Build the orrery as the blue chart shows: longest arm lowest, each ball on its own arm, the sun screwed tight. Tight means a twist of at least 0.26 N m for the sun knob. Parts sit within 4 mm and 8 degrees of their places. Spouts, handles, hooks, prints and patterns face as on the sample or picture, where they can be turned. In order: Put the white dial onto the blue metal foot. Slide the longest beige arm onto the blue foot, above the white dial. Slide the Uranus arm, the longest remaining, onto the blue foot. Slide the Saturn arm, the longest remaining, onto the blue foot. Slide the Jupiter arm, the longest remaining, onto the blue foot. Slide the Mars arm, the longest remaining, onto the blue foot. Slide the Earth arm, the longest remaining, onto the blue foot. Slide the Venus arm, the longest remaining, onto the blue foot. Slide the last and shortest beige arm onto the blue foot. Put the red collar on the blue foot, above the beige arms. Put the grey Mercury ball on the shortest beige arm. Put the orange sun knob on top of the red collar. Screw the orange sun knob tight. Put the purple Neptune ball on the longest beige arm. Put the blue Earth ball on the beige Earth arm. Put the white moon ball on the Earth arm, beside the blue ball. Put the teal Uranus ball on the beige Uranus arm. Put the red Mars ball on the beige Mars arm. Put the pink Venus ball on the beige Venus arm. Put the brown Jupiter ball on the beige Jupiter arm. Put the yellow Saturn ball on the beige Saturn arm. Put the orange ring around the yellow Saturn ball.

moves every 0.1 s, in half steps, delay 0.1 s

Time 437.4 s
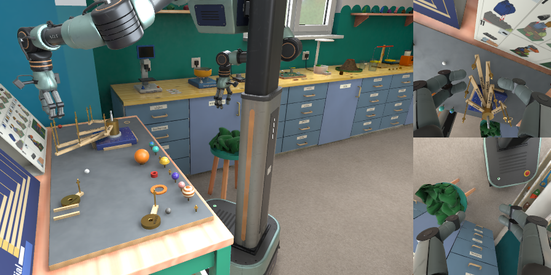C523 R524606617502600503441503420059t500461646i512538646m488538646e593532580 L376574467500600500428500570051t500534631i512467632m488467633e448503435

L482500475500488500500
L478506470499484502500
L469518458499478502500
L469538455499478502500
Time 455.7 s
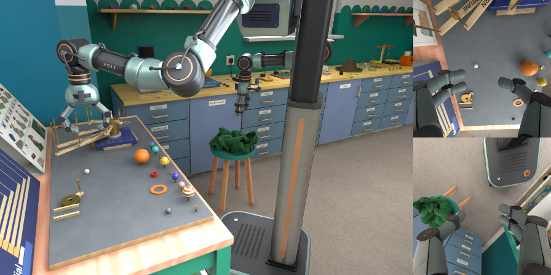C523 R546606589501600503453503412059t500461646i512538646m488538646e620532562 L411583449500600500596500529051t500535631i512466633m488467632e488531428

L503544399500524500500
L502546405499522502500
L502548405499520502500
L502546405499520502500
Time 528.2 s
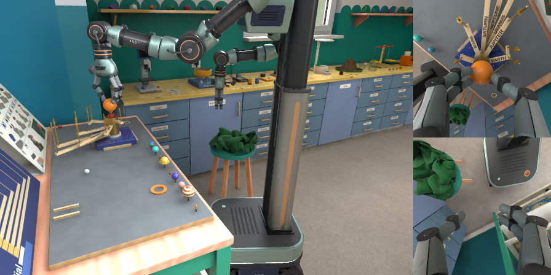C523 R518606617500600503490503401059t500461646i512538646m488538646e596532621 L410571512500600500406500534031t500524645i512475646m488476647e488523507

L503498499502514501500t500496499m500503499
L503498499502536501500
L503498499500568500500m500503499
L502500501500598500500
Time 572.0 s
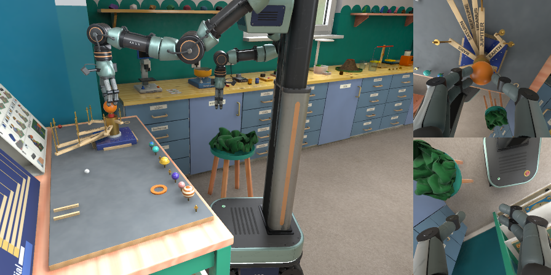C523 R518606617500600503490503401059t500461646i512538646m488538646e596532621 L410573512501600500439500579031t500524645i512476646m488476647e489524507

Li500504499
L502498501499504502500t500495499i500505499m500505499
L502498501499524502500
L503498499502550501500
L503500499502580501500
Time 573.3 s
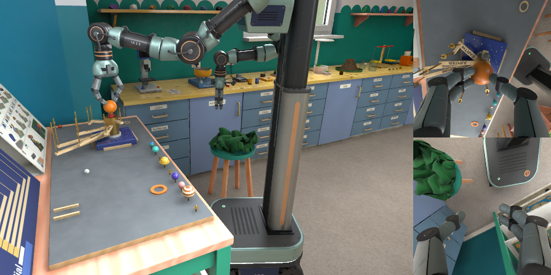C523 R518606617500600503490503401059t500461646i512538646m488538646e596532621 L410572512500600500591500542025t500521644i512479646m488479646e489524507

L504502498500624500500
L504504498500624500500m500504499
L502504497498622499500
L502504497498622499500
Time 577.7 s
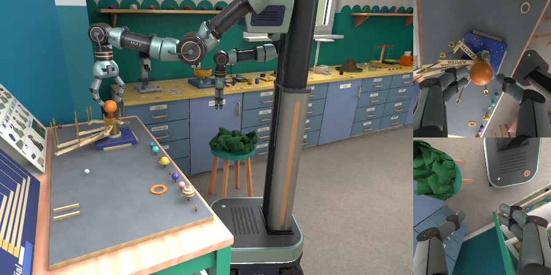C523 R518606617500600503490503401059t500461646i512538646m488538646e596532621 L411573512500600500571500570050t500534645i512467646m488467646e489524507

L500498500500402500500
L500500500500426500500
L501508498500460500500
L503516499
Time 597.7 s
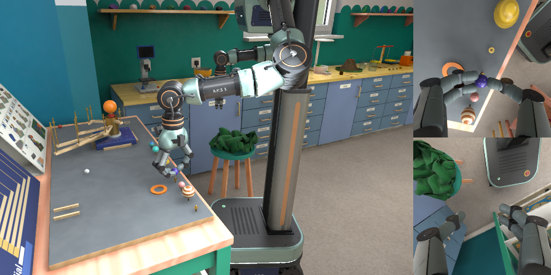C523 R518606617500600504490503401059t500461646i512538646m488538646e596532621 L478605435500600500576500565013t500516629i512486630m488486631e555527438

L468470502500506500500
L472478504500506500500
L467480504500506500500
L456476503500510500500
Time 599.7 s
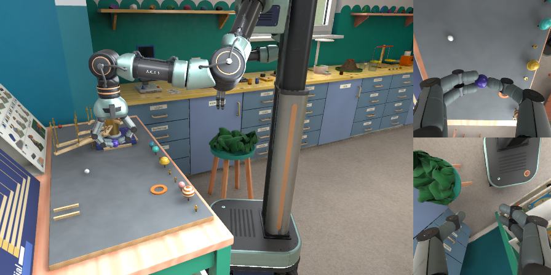C523 R522606616500600503479503402059t500461646i512538646m488538646e599532612 L431587443500600500593500538013t500516629i512486630m488486631e513533448

B516524444
B511517458
B506509475
hold
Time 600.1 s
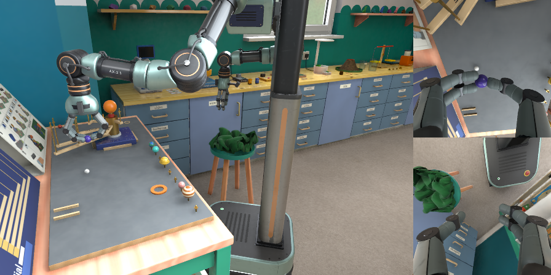C523 R524606611501600504465504406059t500461646i512538646m488538646e601532596 L409588454500600500597500524013t500516629i512486630m488486631e490533447

Lt500497500m500506497
hold
hold
hold
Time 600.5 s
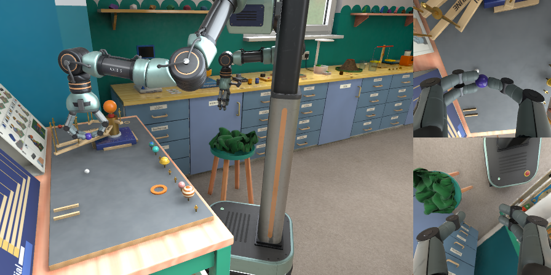C523 R525606612500600503465503406059t500461646i512538646m488538646e601532595 L410587455500600500597500524013t500517630i512487630m488486631e489533448

hold
hold
hold
L502496501t500495498m500505497
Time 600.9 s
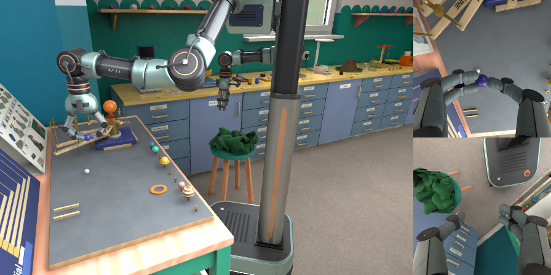C523 R524606612501600504465504406059t500461646i512538646m488538646e601532595 L409588455500600500597500524013t500517630i512487630m488487631e488533448

L493492503500502500500
L480484506500504500500
L458470514500510500500
L438458521498514499500
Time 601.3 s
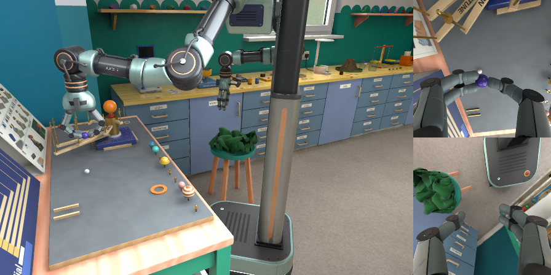C523 R525606612501600504465503406059t500461646i512538646m488538646e601532595 L406586456500600500598500522013t500516630i512487630m488486631e486533449

L422446525497516501500
L412438528499518502500
L416440526500518500500
L427448523500516500500
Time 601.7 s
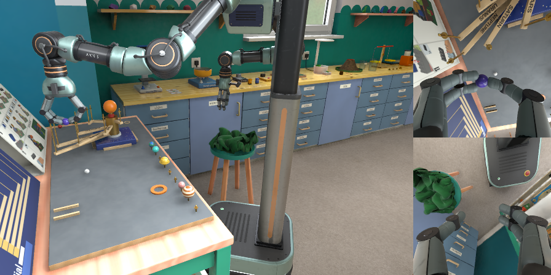C523 R524606612501600503465503406059t500461646i512538646m488538646e601532595 L390575461500600500600500510013t500516630i512487630m488486631e471527459

L447462517499512502500
L470476510499508502500
L488490504
L497498501
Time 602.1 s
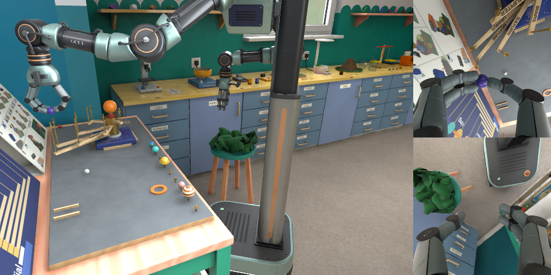C523 R525606612501600503465503406059t500461646i512538646m488538646e601532595 L380569464500600500600500502013t500516630i512487630m488486631e460518467

hold
L502502501
L502500501
hold
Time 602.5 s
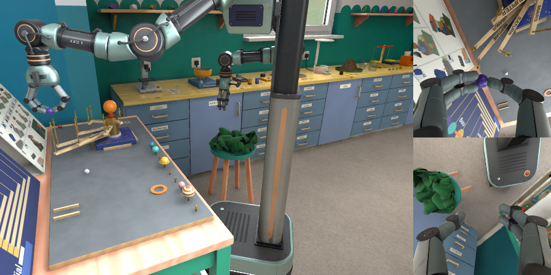C523 R525606612501600503465503406059t500461646i512538646m488538646e601532595 L380569464500600500600500502013t500516630i512487630m488486631e459517468

hold
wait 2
L504496500
hold
hold
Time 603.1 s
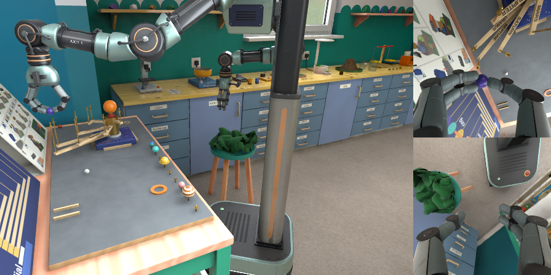C523 R525606612501600503465503406059t500461646i512538646m488538646e601532595 L380569464500600500600500502013t500516630i512487630m488486631e459517468

L503498499
hold
L502500501
L498504503
L492512505
L490522505
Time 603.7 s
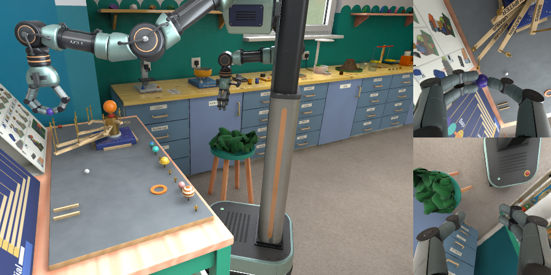C523 R525606612501600503465503406059t500461646i512538646m488538646e601532595 L379571464500600500600500502013t500516630i512487630m488486631e458517468

L491530504
L495526501
L500520500
L502514501
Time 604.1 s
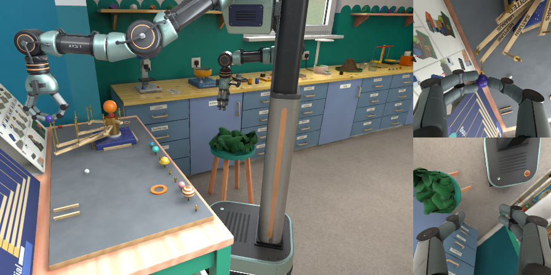C523 R524606612501600503465503406059t500461646i512538646m488538646e601532595 L378576464500600500600500502013t500516630i512487630m488486631e457515470

L503510502
L504510500
hold
hold
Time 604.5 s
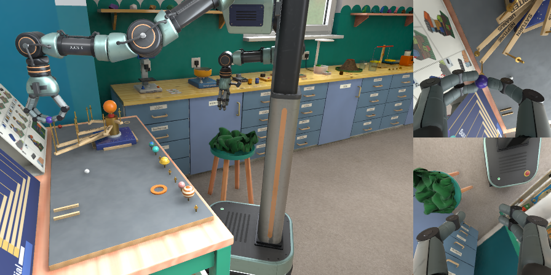C523 R525606612500600503465503406059t500461646i512538646m488538646e601532595 L378578464500600500600500502012t500516629i512487630m488486630e457515471

hold
Lt500492496i500507497m500508496
Lt500486492i500512494m500513493
Lt500484490i500514492m500515491
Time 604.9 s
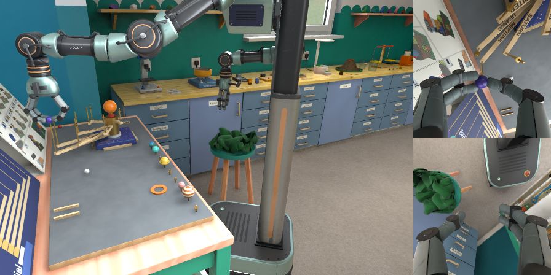C523 R525606612501600503465503406059t500461646i512538646m488538646e601532595 L378578464500600500600500502012t500515628i512487630m488486630e457515471

Lt500484491
hold
L503506499t500485492
L503508499500488500500
L502508501500464500500
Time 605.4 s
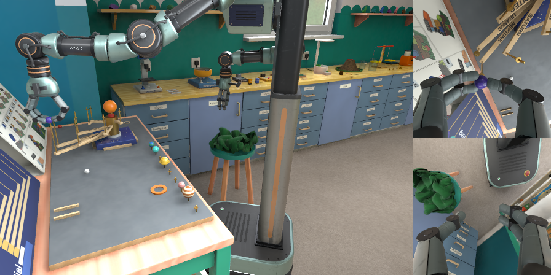C523 R525606612501600503465503406059t500461646i512538646m488538646e601532595 L378578464500600500600500505011t500515628i512487630m488487630e457515471

L502506501500432500500
L502506501500402500500
L500506500500382500500
L500506500502376501500t500486493i500513493
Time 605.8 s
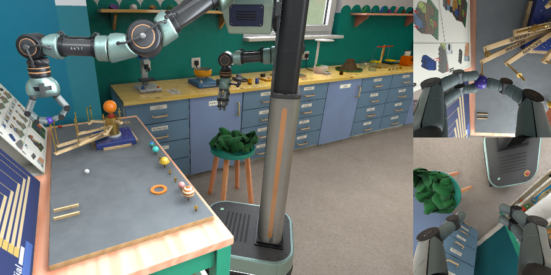C523 R525606612501600503465503406059t500461646i512538646m488538646e601532595 L377578464500600499585501552011t500515628i512487630m488487630e457515471

L501506498502386501500
L501506498500412500500
L501504498501450498500
L501504498501500498500
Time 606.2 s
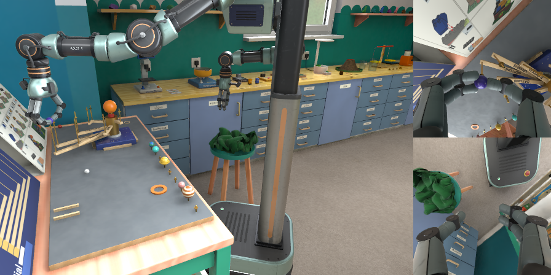C523 R525606612501600503465503406059t500461646i512538646m488538646e601532595 L377579465499600500531501595011t500515628i512487630m488487630e456515471

L504504498500546500500
L504506498500576500500
L504506498500592500500
L504506498498598499500
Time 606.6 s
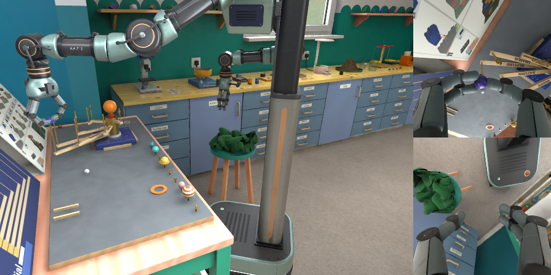C523 R525606612501600503465503406059t500461646i512538646m488538646e601532595 L377579465500600500568500573011t500515628i512487630m488487630e456514471

L504506498498590499500t500487494m500514492
L504506498500572500500
L504506498501546498500
L504504498501522498500
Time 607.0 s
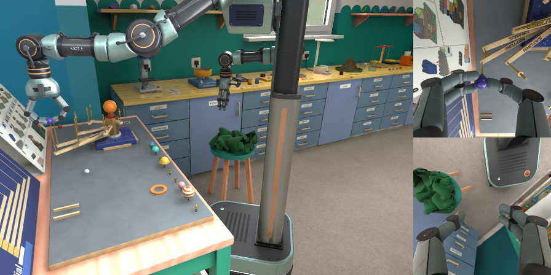C523 R525606612501600503465503406059t500461646i512538646m488538646e601532595 L377579465499600500595501531011t500515628i512487630m488487630e456515471

hold
hold
L504506498
L504508498500498500500
L504508498500482500500
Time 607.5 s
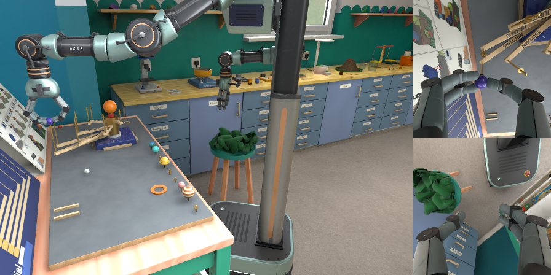C523 R525606612501600503465503406059t500461646i512538646m488538646e601532595 L377579465500600500596500528011t500515628i512487630m488487630e456514471

L504508498500460500500
L504510498500432500500
L503510499501412498500
L503508499501402498500
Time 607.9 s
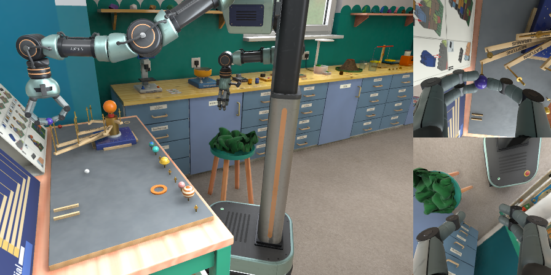C523 R525606612500600503465503406059t500461646i512538646m488538646e601532595 L377579465499600500581501558011t500515628i512487630m488487630e456515471

L501508498501404498500
L502508497500420500500t500487495i500513492
L502508497500442500500
L504508498498488499500
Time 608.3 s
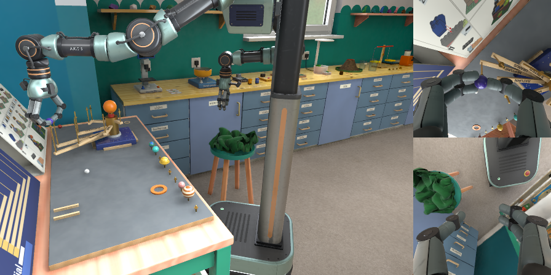C523 R525606612501600503465503406059t500461646i512538646m488538646e601532595 L377579465499600500534500594011t500515628i512487630m488487630e456514471

L504508498499530497500
L504508498501570498500
L504508498500594500500
L505510496500608500500
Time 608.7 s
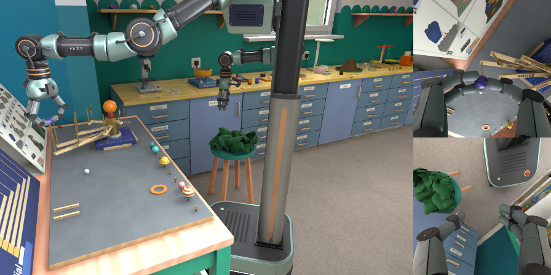C523 R525606612501600503465503406059t500461646i512538646m488538646e601532595 L377579465500600500558500582011t500515628i512487630m488487630e456514471

L505510496498610499500
L505508496498612499500
L505508496500608500500
L505508496501610498500
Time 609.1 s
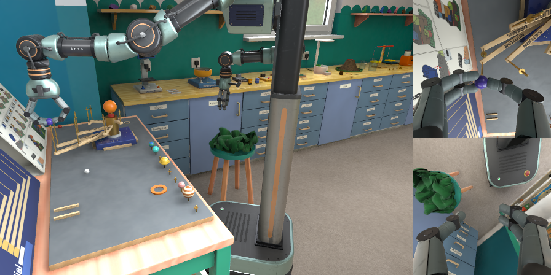C523 R525606612501600503465503406059t500461646i512538646m488538646e601532595 L377579465499600499598501520011t500515628i512487630m488487630e456515471

L505508496499610497500
L505508496498590499500
L505508496500562500500
L504508498500514500500
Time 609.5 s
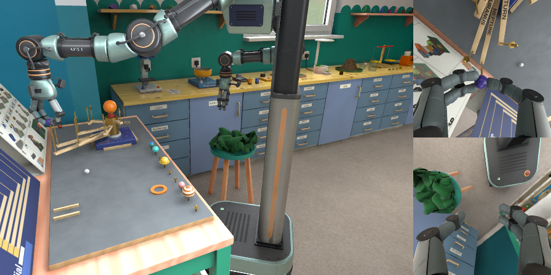C523 R525606612501600503465503406059t500461646i512538646m488538646e601532595 L377580464499600500589500454011t500515628i512487630m488487630e456515471

L504508498501470498500
L504508498501430498500
L504508498501406498500
L504508498500392500500
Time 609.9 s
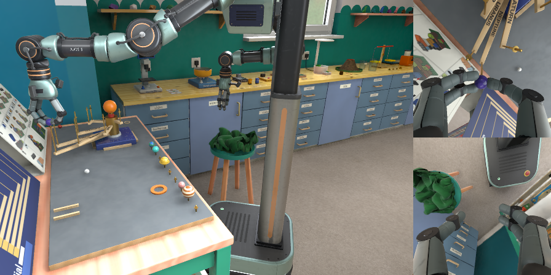C523 R525606612501600503465503406059t500461646i512538646m488538646e601532595 L377580464500600500598500479011t500515628i512487630m488487630e456514471

L503508499500390500500i500514491m500515491
L503508499500388500500
L502508497501388498500
L502508497501390498500
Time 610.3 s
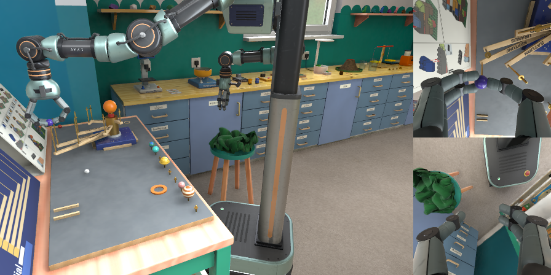C523 R525606612501600503465503406059t500461646i512538646m488538646e601532595 L377580465499600500586501552011t500515628i512487630m488487630e456515471

L502508497500392500500
L502508497500408500500
L502508497500436500500
L502508497501484498500
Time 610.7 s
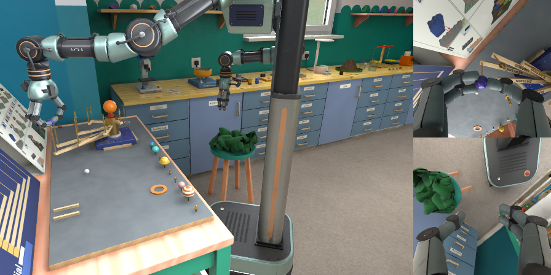C523 R525606612500600503465503406059t500461646i512538646m488538646e601532595 L377580465499600500531500595011t500515628i512487630m488487630e456514471

L504508498498530499500
L505508496498570499500
L505508496500594500500
L505508496501608498500
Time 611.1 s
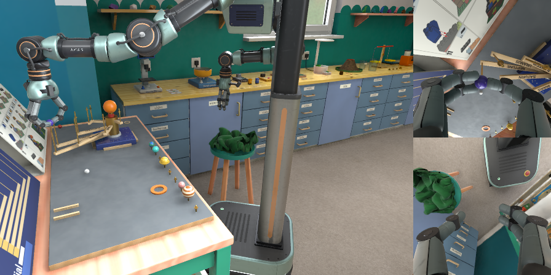C523 R525606612501600503465503406059t500461646i512538646m488538646e601532595 L377580465499600500564501576011t500515628i512487630m488487630e456514471

L505508496499612497500
L505508496498612499500
L505508496500612500500
L505508496501610498500
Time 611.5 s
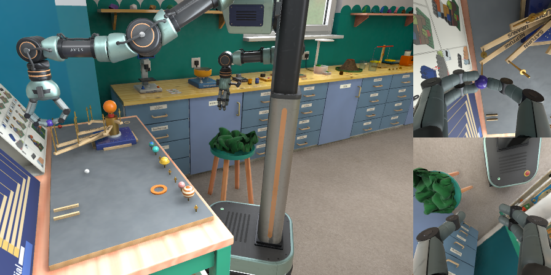C523 R525606612501600503465503406059t500461646i512538646m488538646e601532595 L377580465499600500598501520011t500515628i512487630m488487630e456514471

L505508496499608497500
L505508496498590499500t500488496
L505508496500562500500
L504508498500518500500
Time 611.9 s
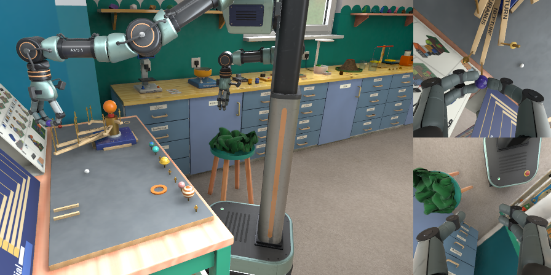C523 R525606612501600503465503406059t500461646i512538646m488538646e601532595 L377581464499600500589500454011t500515628i512487630m488487630e456514471

L504508498501470498500
L504508498501430498500
L504508498501404498500
L503508499500392500500
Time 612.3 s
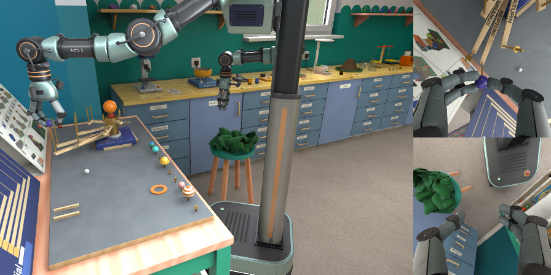C523 R525606612500600503465503406059t500461646i512538646m488538646e601532595 L377581464499600500599501487011t500515628i512488630m488487630e456514471

L503510499500388500500
L504510498501390498500
L502510497501388498500
L502510497501388498500
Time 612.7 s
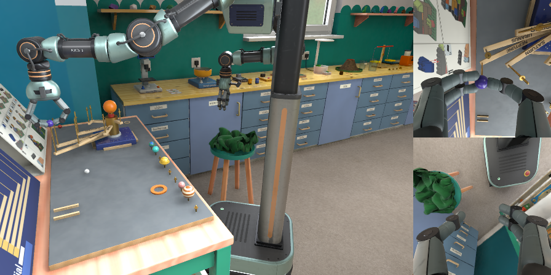C523 R525606612500600503465503406059t500461646i512538646m488538646e601532595 L377581464499600500586501552011t500515628i512488630m488487630e456514471

L501510498500392500500
L502510497501410498500
L504510498501434498500
L504510498501462498500
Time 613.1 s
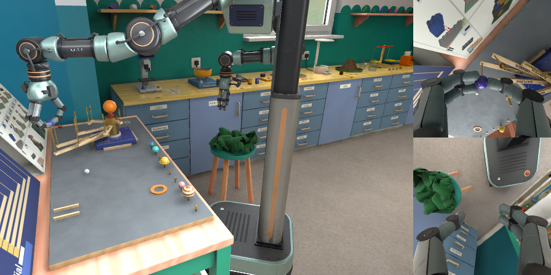C523 R525606612500600503465503406059t500461646i512538646m488538646e601532595 L377581465499600500530500595011t500515629i512488630m488487630e455513472

hold
hold
hold
Lt500493498i500507496m500508496
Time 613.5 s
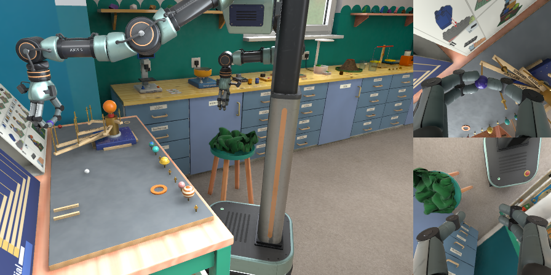C523 R525606612500600503465503406059t500461646i512538646m488538646e601532595 L377581465499600500524500597011t500515629i512488630m488487630e455513472

Lt500499500i500501500m500501500
Lt500502500i500499500m500499500
Lt500503500i500497500m500497500
Lt500503500i500496500m500496500
Lt500503500i500496500m500496500
hold
